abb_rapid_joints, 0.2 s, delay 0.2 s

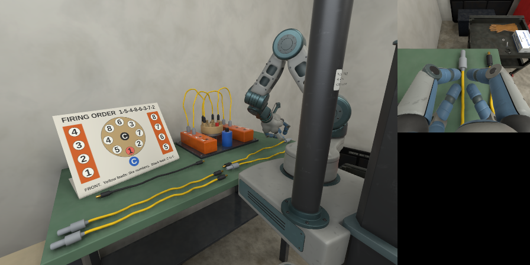R joints 67 -100 25 135 54 29 -138, 420 -252 64, 16 -74 -66, -79 31 -53, 22, tips 0 -21 157, 20 0 157, 0 21 157, -21 0 157. Torso joints 578. Base. Camera -284 475 355, 90 -33 -27, -36 -93 -5
MoveAbsJ [67.3,-100.1,24.8,134.6,53.5,28.9,-138.1], vmax, fine, tool0;
g_MoveTo 22.4;
Set_thumb [0.0,-20.7,157.4];
Set_index [20.4,0.0,157.4];
Set_middle [0.0,20.7,157.3];
Set_ring [-20.6,0.0,157.1];
Set_torso [577.6];
Set_base [0.0,0.0,0.0];

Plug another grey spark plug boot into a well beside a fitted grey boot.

MoveAbsJ [67.9,-98.0,27.1,134.2,52.4,25.5,-138.0], vmax, fine, tool0;
g_MoveTo 26.3;
Set_thumb [0.0,-22.7,157.4];
Set_index [22.4,0.0,157.4];
Set_middle [0.0,22.7,157.3];
Set_ring [-22.6,0.0,157.1];
